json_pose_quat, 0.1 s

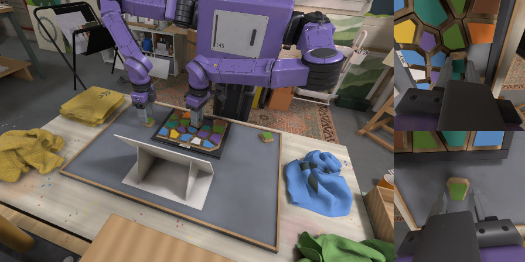R 415 -255 59, 0 0 -100, 98 21 0, 51. L 358 -59 62, 0 0 -100, -99 16 0, 28. Base. Camera 930 149 552, -70 -25 -67, -37 93 4
{"right": {"position": [0.415, -0.255, 0.059], "rotation": [0.001, -0.630, -0.777, 0.000], "gripper": 0.051}, "left": {"position": [0.358, -0.059, 0.062], "rotation": [0.001, 0.650, -0.760, 0.000], "gripper": 0.028}, "base": [0.000, 0.000, 0.000]}

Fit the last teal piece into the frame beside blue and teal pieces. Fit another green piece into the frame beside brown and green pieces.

{"right": {"position": [0.415, -0.255, 0.048], "rotation": [0.001, -0.633, -0.774, 0.000]}, "left": {"position": [0.358, -0.059, 0.049], "rotation": [-0.002, 0.652, -0.758, -0.003], "gripper": 0.025}}
